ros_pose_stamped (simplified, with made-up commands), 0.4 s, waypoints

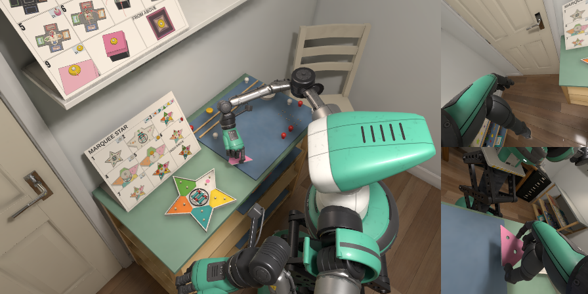R 420 -251 65, -1 3 -100, -55 84 3, 41, tips 15 9 116, 15 85 116, 6 45 64, -10 42 57, -22 41 52. L 382 371 427, 0 0 -100, -99 -16 0, 96, tips 15 12 123, 21 -106 124, 4 -106 125, -13 -107 122, -28 -104 102. Base. Camera 317 569 1158, 13 -61 -78, -98 -20 0
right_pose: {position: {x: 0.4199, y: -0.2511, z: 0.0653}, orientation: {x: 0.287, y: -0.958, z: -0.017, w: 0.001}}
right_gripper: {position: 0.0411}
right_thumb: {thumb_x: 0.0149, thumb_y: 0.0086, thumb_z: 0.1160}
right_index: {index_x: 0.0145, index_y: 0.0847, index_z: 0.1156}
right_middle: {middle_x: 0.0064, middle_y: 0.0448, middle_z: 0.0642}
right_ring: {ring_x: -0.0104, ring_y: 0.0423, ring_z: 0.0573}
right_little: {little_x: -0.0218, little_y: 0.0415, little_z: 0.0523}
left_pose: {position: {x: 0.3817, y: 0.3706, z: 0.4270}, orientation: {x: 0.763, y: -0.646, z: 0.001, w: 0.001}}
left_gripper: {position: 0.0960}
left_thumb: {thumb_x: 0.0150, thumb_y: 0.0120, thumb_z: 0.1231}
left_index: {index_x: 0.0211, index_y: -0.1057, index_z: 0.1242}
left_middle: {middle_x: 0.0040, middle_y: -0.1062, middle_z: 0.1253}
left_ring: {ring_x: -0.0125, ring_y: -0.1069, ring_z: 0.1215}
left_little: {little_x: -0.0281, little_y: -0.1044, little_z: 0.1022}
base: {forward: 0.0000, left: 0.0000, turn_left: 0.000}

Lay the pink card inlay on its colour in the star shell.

right_pose: {position: {x: 0.4720, y: -0.1920, z: 0.0645}, orientation: {x: 0.575, y: -0.817, z: -0.031, w: -0.016}}
right_gripper: {position: 0.0261}
right_thumb: {thumb_x: 0.0150, thumb_y: 0.0151, thumb_z: 0.1155}
right_index: {index_x: 0.0153, index_y: 0.0777, index_z: 0.1153}
right_middle: {middle_x: 0.0064, middle_y: 0.0449, middle_z: 0.0642}
right_ring: {ring_x: -0.0106, ring_y: 0.0425, ring_z: 0.0571}
right_little: {little_x: -0.0215, little_y: 0.0415, little_z: 0.0524}
left_pose: {position: {x: 0.3815, y: 0.3709, z: 0.4269}, orientation: {x: 0.763, y: -0.647, z: 0.001, w: 0.001}}
base: {forward: 0.0002, left: 0.0000, turn_left: 0.000}
